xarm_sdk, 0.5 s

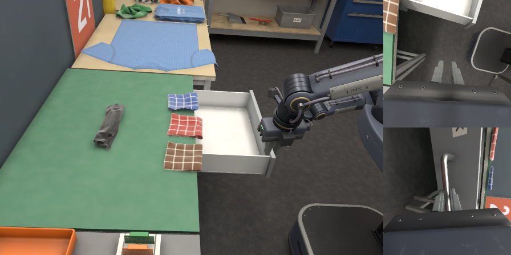R 443 -310 651, 89 13 -44, 44 1 90, 12. L 569 90 882, -1 -21 -98, -99 -16 4, 16. Base. Camera 847 727 1443, -5 -79 -61, -100 1 7
right.set_servo_cartesian([443.2, -309.6, 650.5, 115.9, -2.9, 96.7])
right.set_gripper_position(91)
left.set_servo_cartesian([569.3, 90.4, 882.0, 177.7, -11.6, -80.4])
left.set_gripper_position(125)
base.move(0.0, 0.0, 0.0)

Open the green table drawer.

right.set_servo_cartesian([443.0, -309.1, 650.6, 115.9, -3.0, 96.7])
right.set_gripper_position(385)
left.set_servo_cartesian([569.4, 90.7, 882.1, 177.7, -11.7, -80.4])
left.set_gripper_position(388)
base.move(0.1, -0.1, 0.0)
